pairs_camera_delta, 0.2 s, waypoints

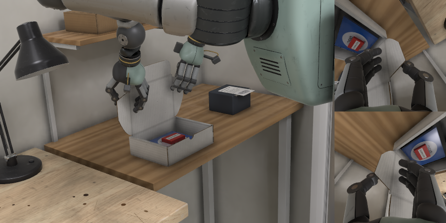R 38 -90 1651, -35 85 40, 15 47 -87, 39, tips 0 -29 145, 23 28 147, 0 28 147, -23 27 147. L -117 -29 1492, -9 75 66, -99 -12 0, 40, tips 0 29 145, 23 -28 147, 0 -28 147, -23 -28 147. Base. Camera 616, -6 -95 -32

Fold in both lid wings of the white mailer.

R: position x=-1 y=+0 z=-2 rotation rx=-1.8 ry=+4.1 rz=+1.9 grip=-10 thumb thumb_x=+0 thumb_y=+5 thumb_z=+0 index index_x=+0 index_y=-5 index_z=+0 middle middle_x=+0 middle_y=-5 middle_z=+0 ring ring_x=+0 ring_y=-4 ring_z=+0 | L: position x=+2 y=-1 z=+0 rotation rx=+0.4 ry=-3.8 rz=-3.3 grip=-10 thumb thumb_x=+0 thumb_y=-5 thumb_z=+0 index index_x=+0 index_y=+5 index_z=+0 middle middle_x=+0 middle_y=+4 middle_z=+0 ring ring_x=+0 ring_y=+4 ring_z=+0 | base forward=+0 left=+0 turn_left=+0.0
